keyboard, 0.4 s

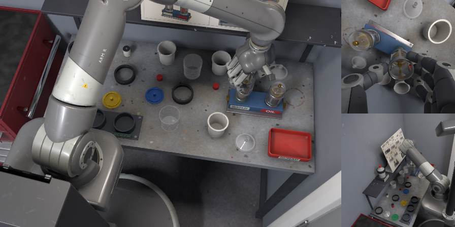R 243 1025 640, 1 100 1, -96 1 -29, 50, tips 0 -32 175, 30 25 176, 0 41 178, -30 26 177. Base. Camera 1199, -1 90 45, 100 1 0

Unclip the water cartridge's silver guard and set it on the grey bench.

> a6 r59 w1 q2 x15
